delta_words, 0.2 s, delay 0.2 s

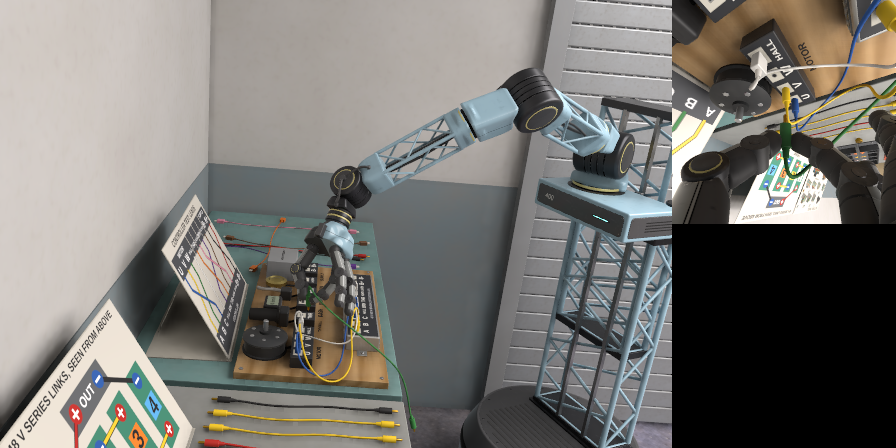R -8 634 1352, -29 77 -56, 86 -5 -51, 6, tips 0 -14 175, 30 94 176, 0 15 178, -30 94 176. Base. Camera 1612, 3 32 95, 100 -8 0

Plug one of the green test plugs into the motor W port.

R left 17 down 52 away 2 tipnear 3 ccw 1 tipleft 2 close 6t500522489i500501500m500462478r500500500 B500500500
